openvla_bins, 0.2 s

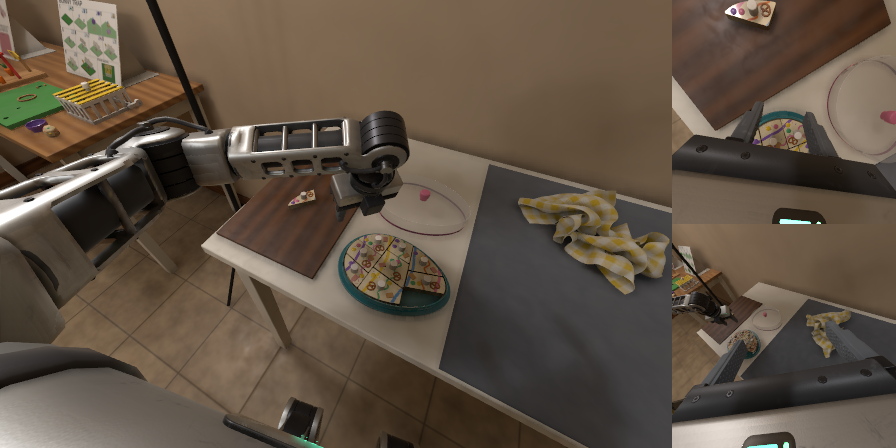R 471 0 119, -25 -37 90, 96 -21 18, 110. L 39 -26 529, -10 38 92, 94 -26 21, 56. Base. Head 17 49. Camera 475, 0 -65 -76

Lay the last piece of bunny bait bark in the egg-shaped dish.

128 128 128 128 128 128 255 106 113 141 125 108 105 129 128 128 128 128 128
